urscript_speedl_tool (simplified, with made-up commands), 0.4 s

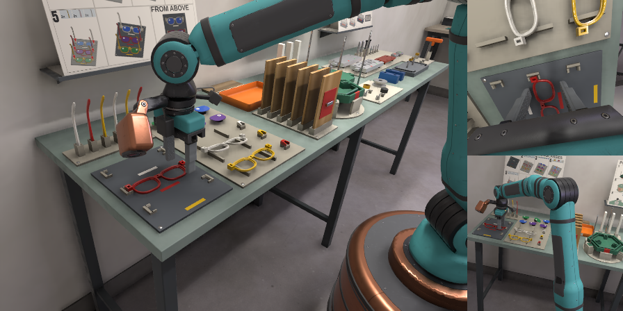R -97 375 602, 0 100 0, 74 0 -68, 58. Camera 1173, 3 51 86, 100 -6 0

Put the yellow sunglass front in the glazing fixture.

speedl(in_tool([0.222, 0.105, -0.022, 0.00, 0.00, 0.00]), a=5)
rq_move(121)
